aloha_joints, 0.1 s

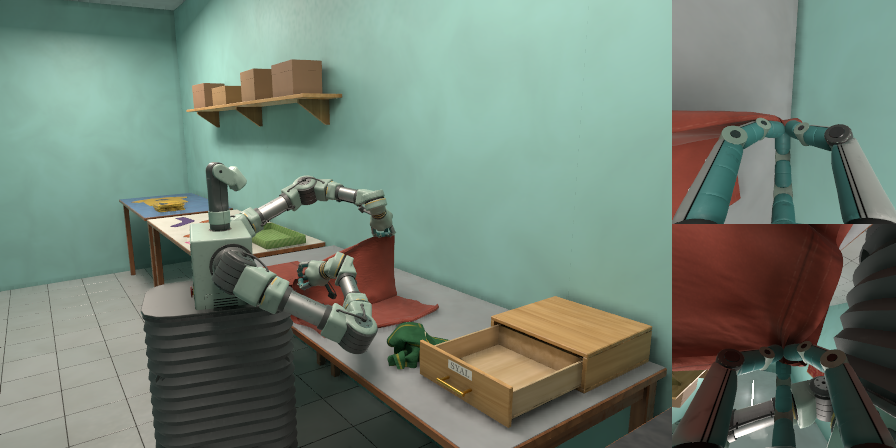R joints 60 25 -63 124 -95 62 59, 300 111 163, -36 86 -37, -93 -30 21, 2, tips 0 -9 143, 8 4 143, -8 4 143. L joints 116 18 -116 73 -145 114 72, 677 257 262, 43 61 -67, 31 60 74, 0, tips 0 10 143, 7 -4 142, -3 -4 141. Torso joints 279. Base. Camera -49 -1537 691, 27 94 -20, 96 -28 -3
[2.032, 0.306, -2.033, 1.281, -2.532, 1.998, 1.258, 0.00, 0.000, 0.010, 0.143, 0.007, -0.004, 0.142, -0.003, -0.004, 0.141, 1.042, 0.432, -1.093, 2.160, -1.665, 1.078, 1.023, 0.01, 0.000, -0.009, 0.143, 0.008, 0.004, 0.143, -0.008, 0.004, 0.143, 0.279, 0.000, 0.000, 0.000]

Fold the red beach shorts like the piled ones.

[2.032, 0.306, -2.033, 1.281, -2.533, 1.997, 1.257, 0.19, 0.000, -0.014, 0.127, -0.021, 0.013, 0.116, 0.022, 0.012, 0.117, 1.041, 0.432, -1.093, 2.160, -1.664, 1.078, 1.022, 0.20, 0.000, 0.015, 0.127, -0.022, -0.013, 0.115, 0.023, -0.013, 0.114, 0.279, 0.000, 0.000, -0.001]
